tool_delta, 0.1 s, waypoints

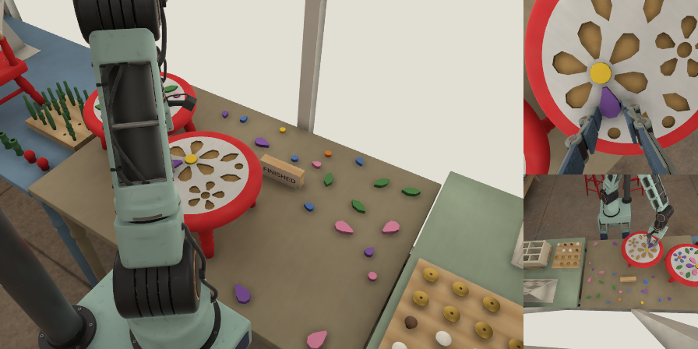R -240 735 744, 0 100 0, 36 0 -93, 36. Base. Camera 917, -1 73 69, 100 1 0

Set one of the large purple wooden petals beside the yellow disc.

R502502498500500500499 B500500500
